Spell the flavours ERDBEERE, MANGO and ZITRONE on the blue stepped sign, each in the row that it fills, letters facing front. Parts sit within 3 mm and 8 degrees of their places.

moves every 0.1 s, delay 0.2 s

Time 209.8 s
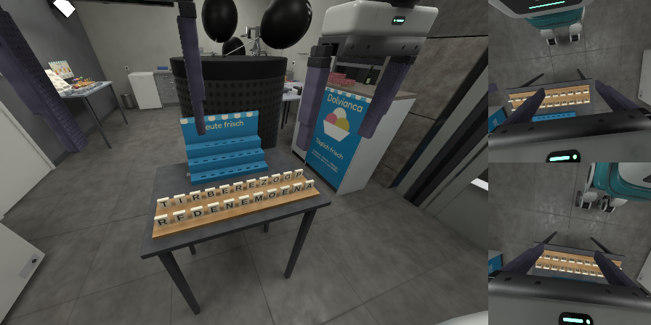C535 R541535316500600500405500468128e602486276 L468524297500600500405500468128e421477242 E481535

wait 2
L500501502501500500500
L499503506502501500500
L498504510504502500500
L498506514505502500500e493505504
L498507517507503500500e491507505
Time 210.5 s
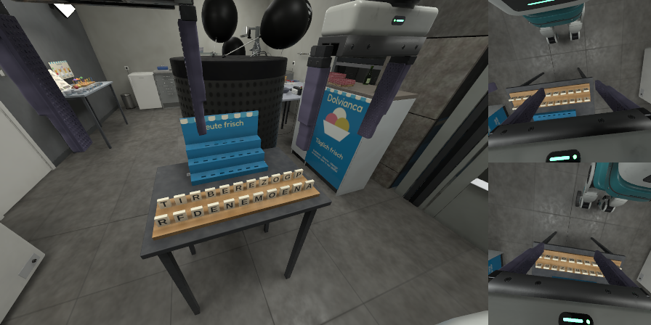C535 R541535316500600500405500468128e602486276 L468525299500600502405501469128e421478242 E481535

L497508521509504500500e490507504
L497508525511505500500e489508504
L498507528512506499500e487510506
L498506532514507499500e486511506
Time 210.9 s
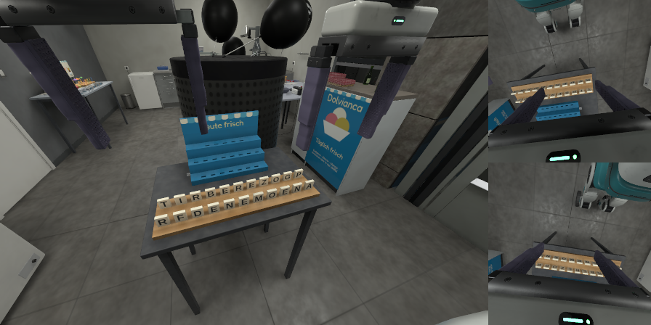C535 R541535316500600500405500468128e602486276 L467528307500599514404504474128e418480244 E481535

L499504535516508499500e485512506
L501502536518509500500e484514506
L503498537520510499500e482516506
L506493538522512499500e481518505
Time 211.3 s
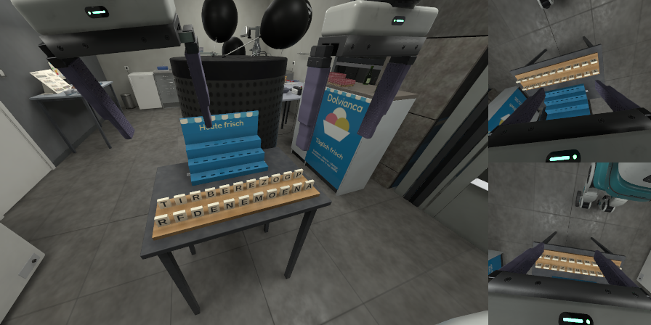C535 R541535316500600500405500468128e602486276 L466531321504594535401509487128e412485247 E481535

L508487538524513499500e481519505
L510481536526513499500e480521504
L512475532528514499500e479522503
L514468526530516500500e478524502
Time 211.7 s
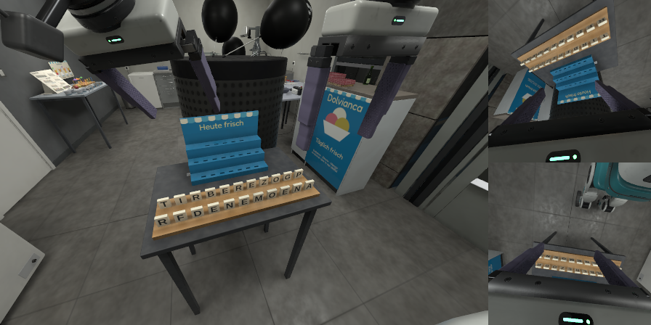C535 R541535316500600500405500468128e602486276 L469527338514577562401511508128e404492250 E481535

L515461519531516500500e479525501
L516455511533516501500e479526499
L517449502535517502500e480527498
L516445491537517504500e480528496
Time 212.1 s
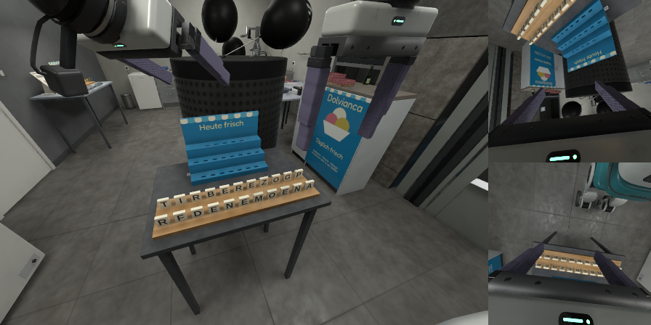C535 R541535316500600500405500468128e602486276 L475512348531544584406501534128e396502251 E481535

L515443479539517506500e480528494
L515444467541517508500
L514448456543516511500
L513456446545515515500
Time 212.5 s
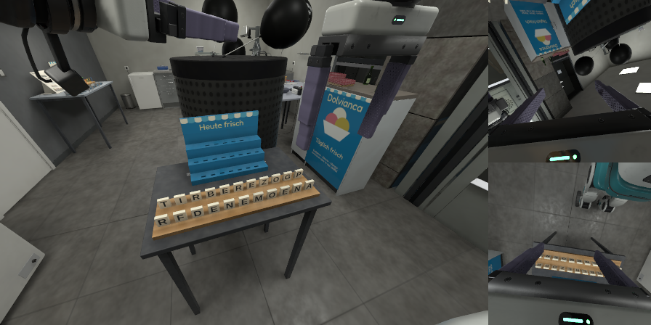C535 R541535316500600500405500468128e602486276 L482488342553498585419469549128e387514249 E481535

L513468439546514518500
L513484436546512520500
L513500438545511523500
L511516442543510525500e490517488
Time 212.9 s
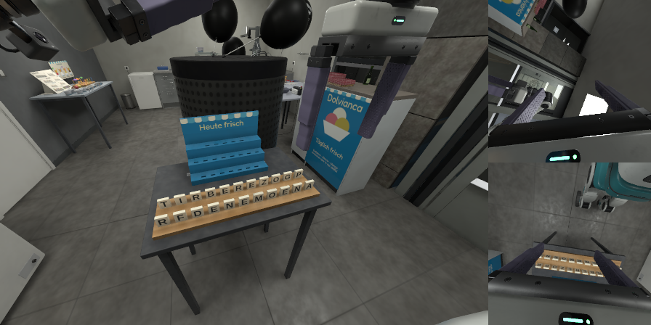C535 R541535316500600500405500468128e602486276 L488471318574465557442424528128e380524244 E481535

L509531447541509526500e491515488
L506546454538508528500e492514488
L502555461536508529500e492514488
L496564470533507529500e493512487
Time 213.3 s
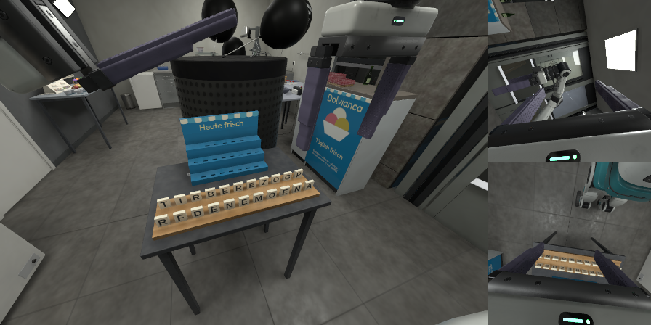C535 R541535316500600500405500468128e602486276 L493481293593472523477406477128e375531238 E481535

L490570477531507530500e493510486
L483573483528508531500e495509489
L476573489524508531500e495506488
L469572494520507531500e496506489
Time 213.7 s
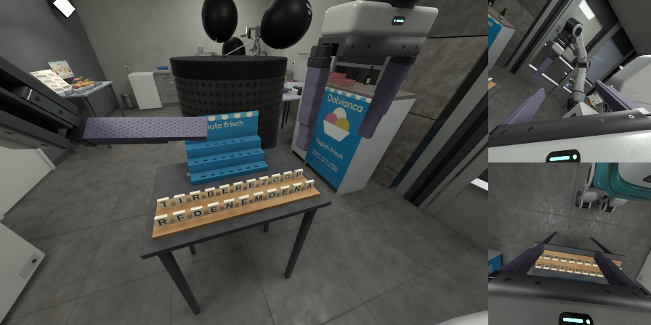C535 R541535316500600500405500468128e602486276 L490509280599508508511426434128e372536232 E481535

L463568496517506531500e497505490
L459563499515506530500e496505489
L456557500512506528500e497503490
L453550500509506527500e497503492
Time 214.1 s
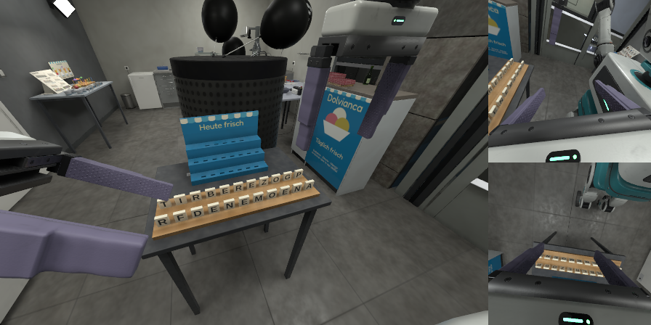C535 R541535316500600500405500468128e602486276 L476540278587549507530459414128e370540226 E481535

L452543500507505526500e497502493
L454537499505504524500e498502494
Re499501500 L457530498503503521500e499503494
Re500499500 L459524498502502518500e499502495
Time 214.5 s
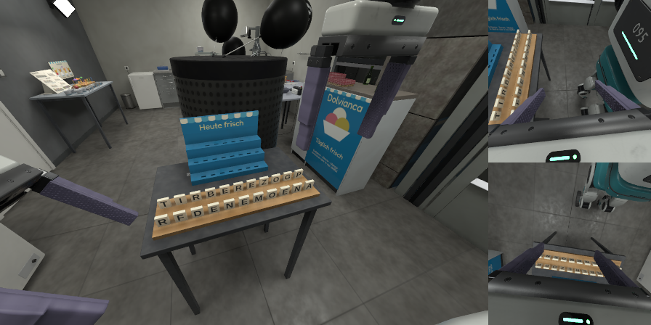C535 R541535316500600500405500468128e602486276 L455560278562577510534485407128e368541221 E481535

L463520498501502516500e500501496
L469516497500502514500e499501496
L474511497500501512500e500500498
L480508498500501509500e500500499
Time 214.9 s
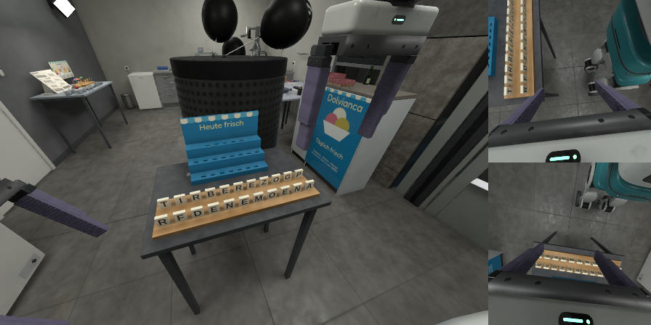C535 R541535316500600500405500468128e602486276 L438571277541591510533496406128e368543218 E481535

L486506498500501506500e500502499
L492503498500500504500e500500499
L497500499
hold
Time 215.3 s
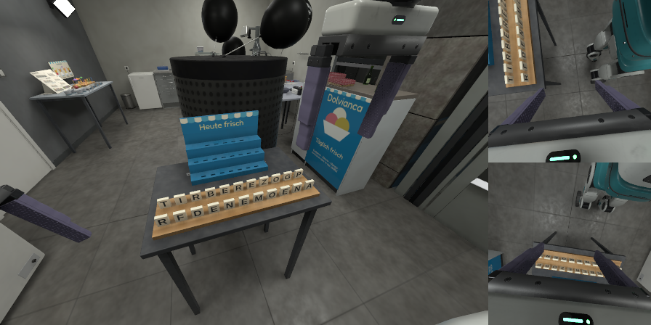C535 R541535316500600500405500468128e602486276 L430574276530595510532500405128e368543216 E481535

L500501500
hold
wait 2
R501500501501501501500
R502500503502501502500
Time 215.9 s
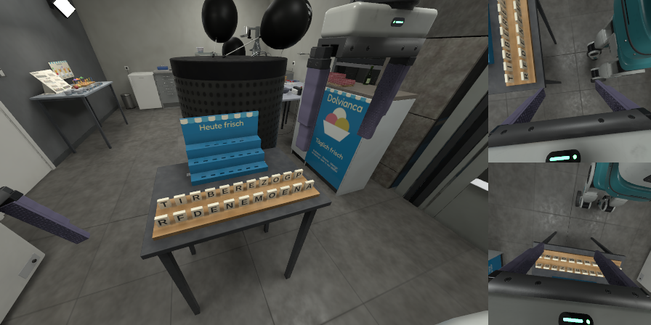C535 R541535316500600500405500468128e602486276 L430575276529595510532500405128e368543216 E481535

R504500505503502503500
R505501508504502504500e510505492
R506501511506503506500e512506489
R506501515508503508500e516509489
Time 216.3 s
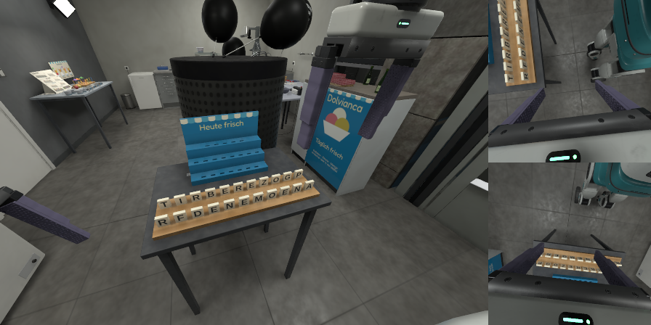C535 R542535318496600504405498470128e604487275 L430574276529595510532500405128e368543216 E481535

R506502521510503509500e518512490
R505503528512503510500e518514491
R503503533514503510500e518515491
R502501537516502510500e518517492
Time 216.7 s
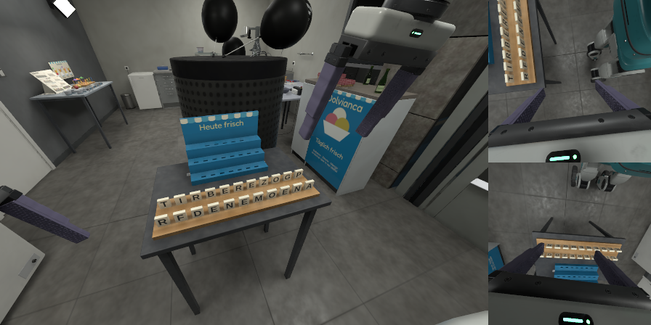C535 R544536326485597517404489474128e611491271 L430574276529595510532500405128e367543216 E481535

R501499539518500510500e518519493
R500497540520499510500e517521494
R499495540521498510500e517523495
R496491538522497511500e516525496
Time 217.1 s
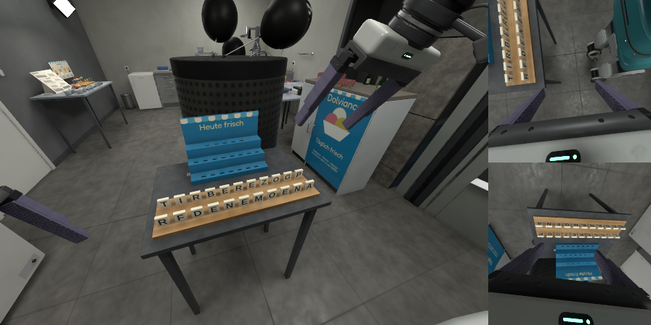C535 R545536342470587540406481471128e618498267 L430574276529595510532500405128e368543216 E481535

R492487535524496511500e516527497
R488484531525494511500e514529499
R484480525526492511500e513531500
R479475518528490511500e511532502
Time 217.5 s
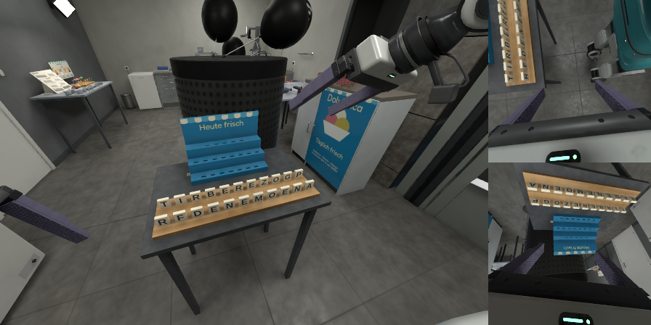C535 R542532358455563563411478459128e625508266 L430574276529595510532500405128e368543216 E481535

R474469509530488510500e509533504
R472462500532487509500e507532505
R473452491537486507500e505532506
R477445482542487504500e503531507
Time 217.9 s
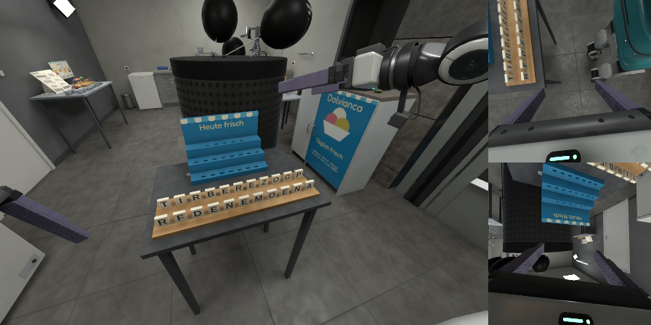C535 R533520364437525573423487438128e630522267 L430574276529595510532500405128e367543216 E481535

R481443474545489501500e501527508
R483446466547491498500e500522510
R484454458548492495500e498519509
R483465449548492493500
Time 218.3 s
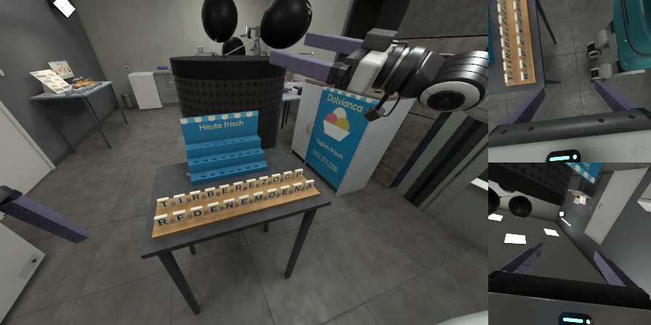C535 R523497355423478561436529429128e631533269 L430574276529595510532500405128e368543216 E481535

R482477443548492493500e497518511
R479491437547490492500
R478505434546489490500e494514514
R478519435545489489500e493509514
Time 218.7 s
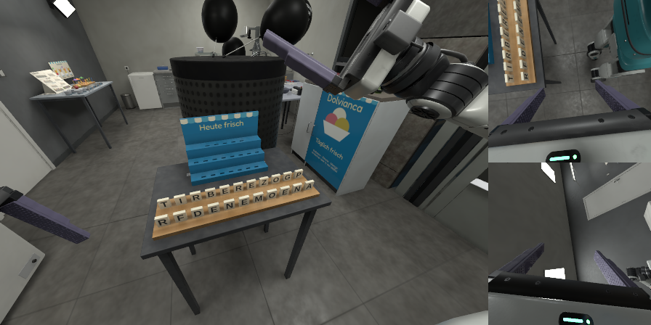C535 R515484332414455525449577462128e630541273 L430575276529595510532500405128e368543216 E481535

R480532437544488489500e493508514
R483544442543487488500e493507514
R487553450542487486500e490506516
R491560459540487485500e490505516
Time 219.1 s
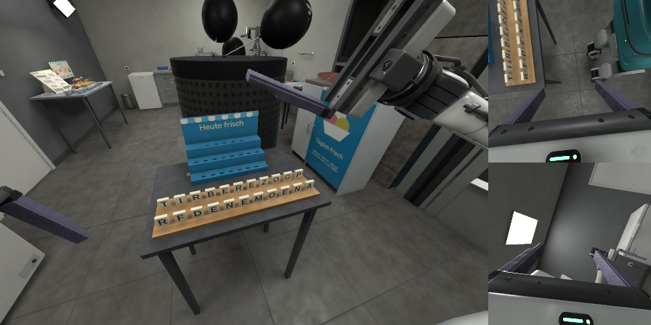C535 R506494304407468481465592515128e627545279 L430574276529595510532500405128e368543216 E481535

R495565469538487485500e491504515
R500567478536487484500e489502516
R505566488534487483500e489500516
R510564497532488483500e491498513
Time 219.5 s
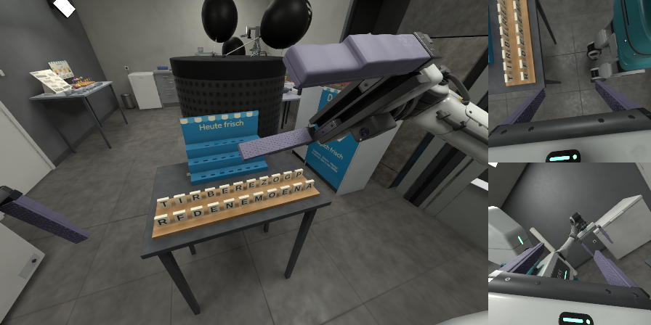C535 R503520287411508456476575561128e623548285 L430574276529595510532500405128e368543216 E481535

R513560504530489483500e490498513
R516555510528489483500e490497513
R518549516526490483500e491496512
R519542520523492484500e492496510
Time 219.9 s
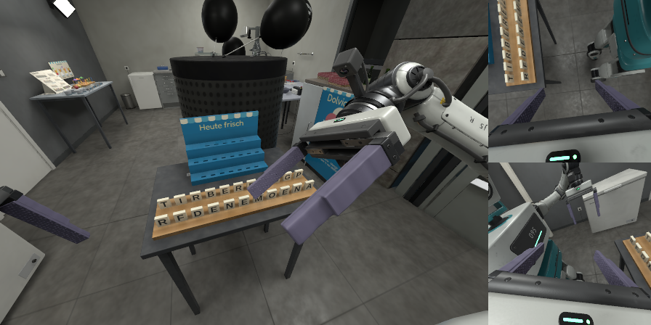C535 R507548287426550455478545586128e619548290 L430574276529595510532500405128e368543216 E481535

R520535522521493484500e492496510
R520528522519494485500e491496510
R519523522516495486500e492497509
R517518521514495487500e494497508
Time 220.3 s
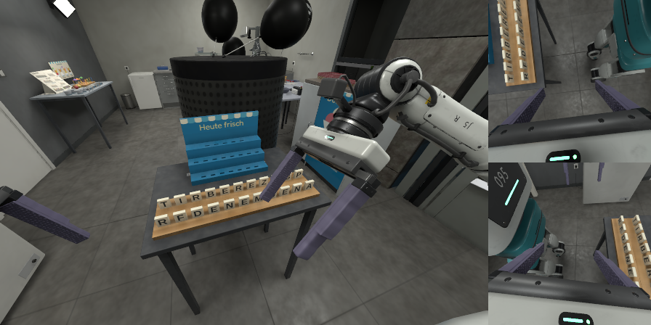C535 R516565296447579469474520595128e616546295 L430574276529595510532500405128e368543216 E481535

R516514519512496489500e494494506
R514510516510497491500
R511507513508498493500
R508505510506499494500
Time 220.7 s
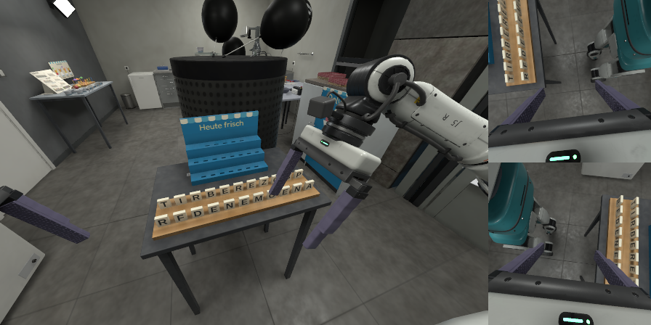C535 R523573304463591483470506595128e613544298 L430574276529595510532500405128e368543216 E481535

R506503507504499496500
R503501504502499498500
hold
hold
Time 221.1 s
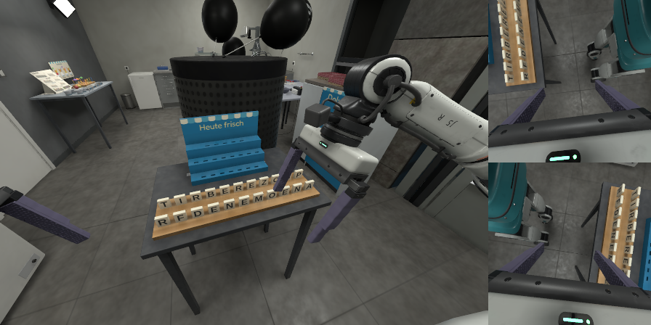C535 R526574308470595490468500595128e612544299 L430574276529595510532500405128e368543216 E481535

R500500500
B502500496
B506500485
B512500472
R501501501 L501500502 B519499459
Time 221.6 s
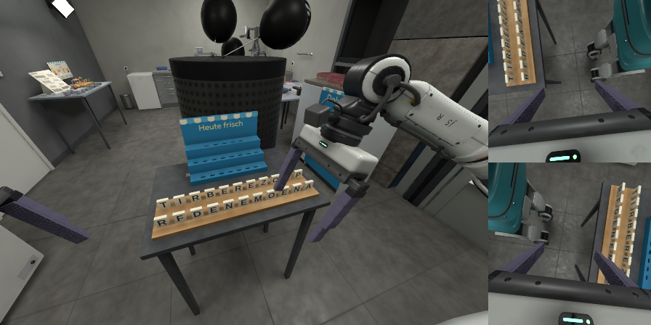C535 R527574309471595490468500595128e611544300 L430574276529595510532500405128e368543215 E481535

B524499448
R501500501500501500500 B527499439
B530498433
B532498428
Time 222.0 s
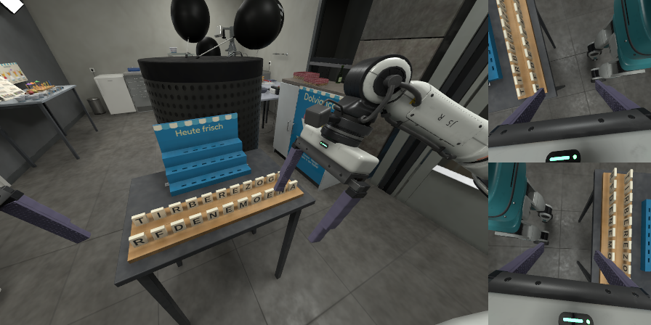C535 R527575309471595490468500595128e611544300 L430574276529595510532500405128e368543212 E481535

L501500501 B533498425
B533497425
B532497428
B529498434
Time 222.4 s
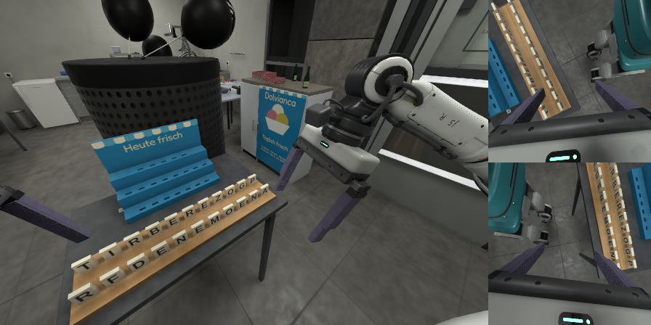C535 R527574309471595490469500595128e610543300 L430574276530595510532500405128e368543211 E481535

B526499442
B522499451
B517499462
L500500499 B511500474
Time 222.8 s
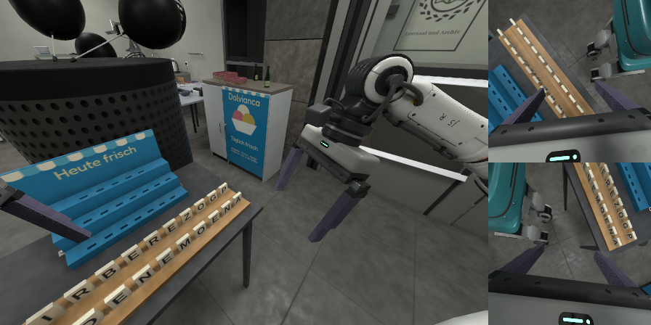C535 R527574309470595490469500595128e611543299 L430574276529595510532500405128e368543213 E481535

R500500499 B505500488
R498500499 L499500498 B503500502
B506500516
B512500529
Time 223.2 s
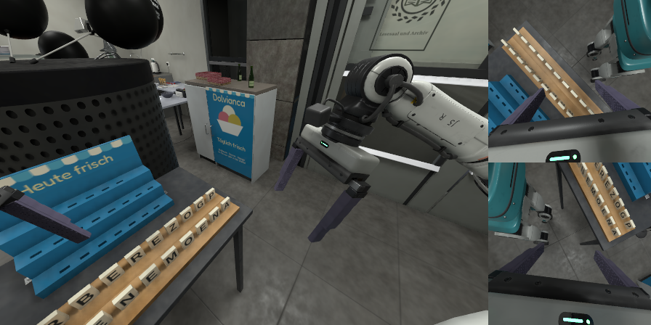C535 R527574309470595490469500595128e612543299 L430574276529595510532500405128e368543217 E481535

R499500501500499500500 L498501501 B519501542
B524501553
B528502562
R499500500 B531502568
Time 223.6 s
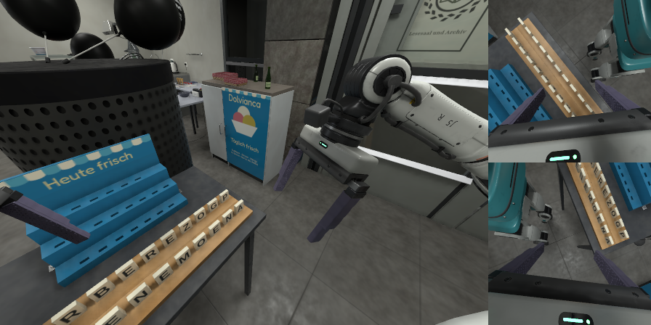C535 R526574309470595490468500595128e614544296 L429574276529595510532500405128e368543218 E481535

B533502573
B533502574
L500500499 B532502573
B530502568
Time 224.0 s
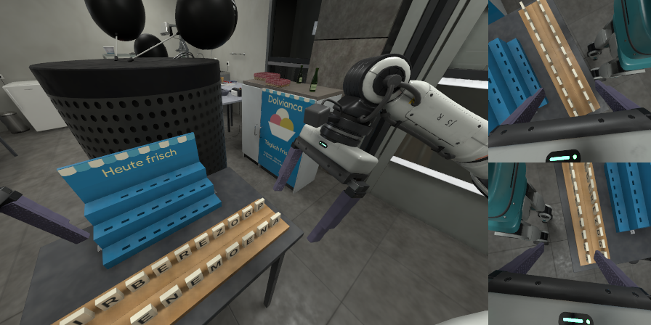C535 R526574308470595490468500595128e615544294 L429574276529595510532500405128e368543218 E481535

R500500500 B527502562
B523501553
B518501542
B513501529
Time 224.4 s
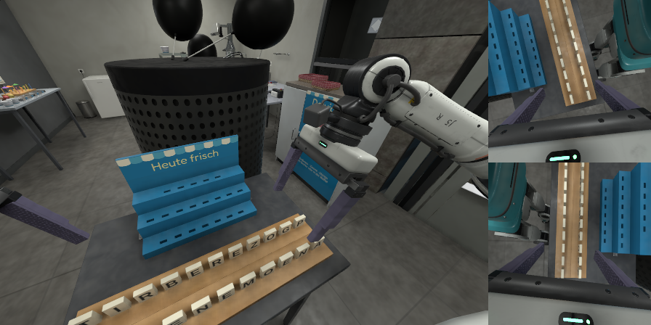C535 R526574309471595490468500595128e614544296 L430575275529595510532500405128e368543217 E481535

R501500499 L501499500 B507500515
R501500499
hold
L501500500
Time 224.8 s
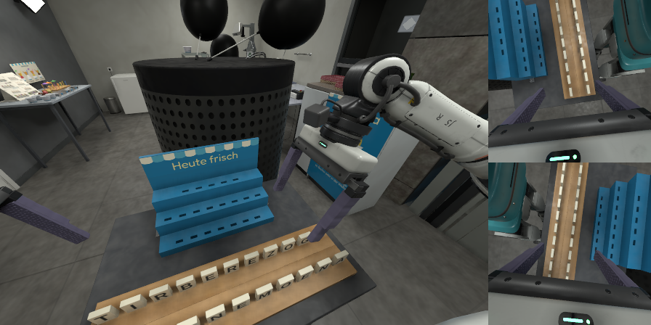C535 R526575309471595490468500595128e612544299 L430574276530595510532500405128e368543216 E481535

hold
hold
L500500500
hold
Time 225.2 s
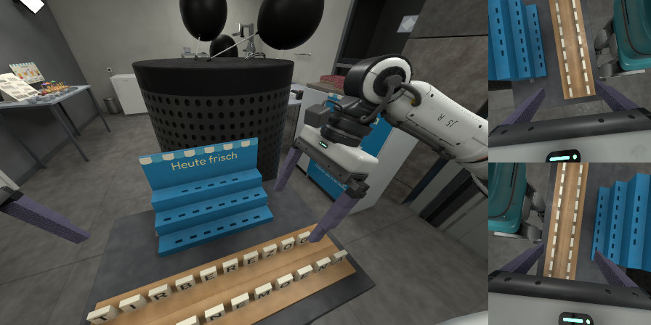C535 R526574309470595490468500595128e612544299 L430574276529595510532500405128e368543216 E481535

hold
E508506
E530521
E556539
E571549
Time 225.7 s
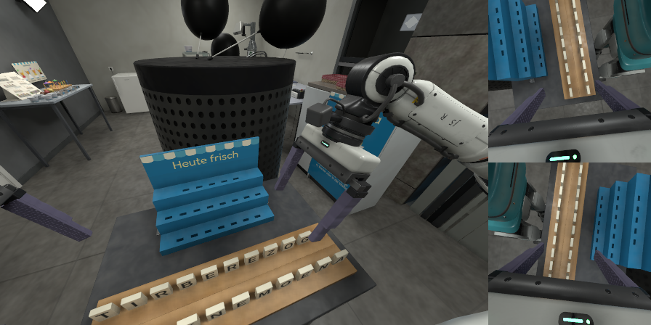C536 R528574308470595491469500595128e613543297 L431574277530595510530500405128e367543219 E482536

E563544
E540527
hold
hold
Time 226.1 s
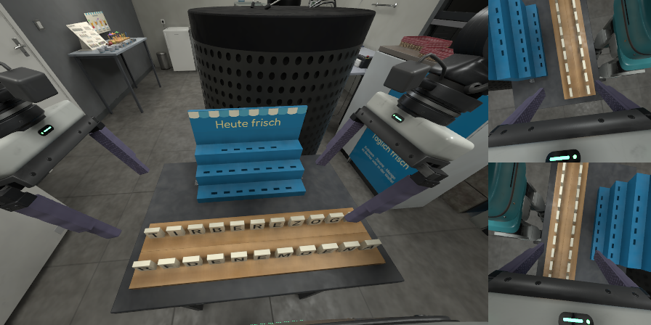C546 R548570300469595499496500600128e627539266 L446570295531595501504500400128e370539256 E498547

hold
hold
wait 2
R489504497500500500460 L497509499500500500460
R476509495500500500460 L494519498500500500460
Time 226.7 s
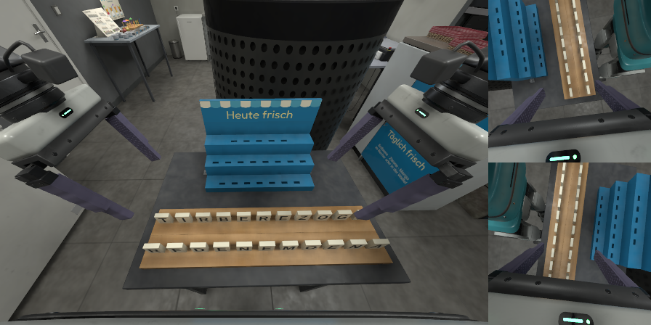C548 R551570298469595500500500600128e629539261 L449570298531595500500500400128e371539261 E500548

R463514492500500500460 L489530497500500500460
R455518490 L486538497500499500460
R451519489500499500460 L485541496500499500460
R450519489500499500460 L485541495500499500460
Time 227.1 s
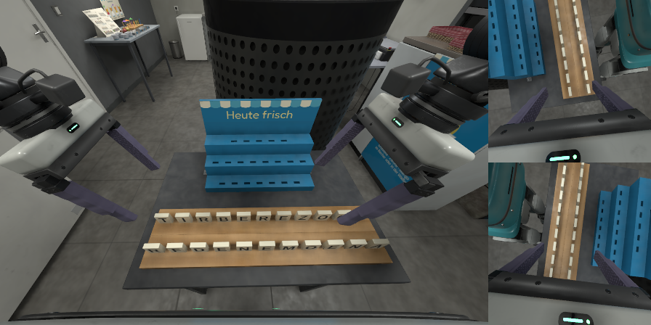C548 R541573296469595500500500600119e625540268 L446577297531595500500500400102e368541256 E500548

R450519490500500501460 L487537496500499500460
R451519489500500501460 L489531497500500500468
R451519489 L492522498
R451519489e457505526 L494515499
